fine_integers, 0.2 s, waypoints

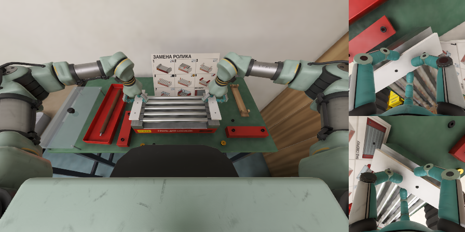R 525 -210 153, 13 0 -99, -99 1 -13, 37, tips 0 -18 129, 29 7 134, -29 7 134. L 524 199 155, 14 -1 -99, 99 0 14, 37, tips 0 19 131, 29 -8 135, -29 -8 135. Base. Head 0 57. Camera 97 0 656, 54 0 -84, 0 -100 0
52531,-21023,15297,-21441,21589,-1421,3663,0,-1836,12870,2940,703,13413,-2941,748,13370,52425,19865,15457,21533,21440,1411,3676,0,1853,13098,2928,-791,13475,-2930,-769,13485,0,0,0,-7,9995

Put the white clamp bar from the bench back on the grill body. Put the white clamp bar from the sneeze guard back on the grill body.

52503,-21074,15426,-21449,21598,-1415,2180,0,-1777,12819,731,381,12430,-755,416,12381,52454,19896,15427,21537,21444,1395,2169,0,1847,12941,702,-412,12411,-711,-413,12419,-30,27,7,-18,9985
